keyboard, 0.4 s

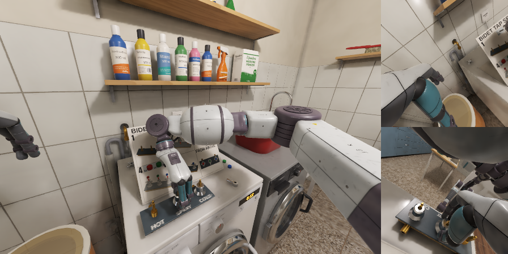R -38 369 350, -2 100 -1, 51 0 -86, 33, tips 21 31 153, 30 84 154, 6 85 154. L -399 170 235, 0 100 0, 42 0 -91, 119, tips 22 14 152, 30 -130 154, 6 -130 154. Base. Head -25 18. Camera 431, 0 31 95, 100 0 0

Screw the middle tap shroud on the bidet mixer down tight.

R> w1 q15 x1
